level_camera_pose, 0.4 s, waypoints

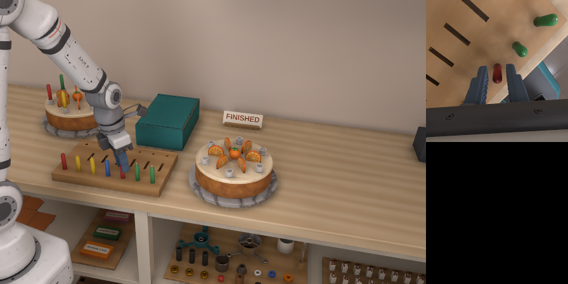R -225 682 994, 12 99 8, 56 0 -83, 24. Base. Camera 752, 2 52 86, 100 -4 0
R444671499512599508556500417024 B500500500

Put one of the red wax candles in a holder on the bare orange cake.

R444671498512599508556500417000
